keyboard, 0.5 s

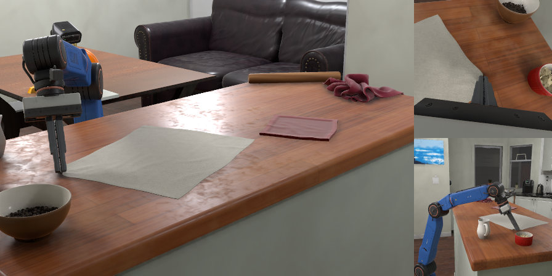R -344 490 1289, 16 86 -48, -94 0 -33, 2. Camera 1568, 0 31 95, 100 1 0

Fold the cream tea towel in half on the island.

> d19 r53 w48 i2 j1 x2
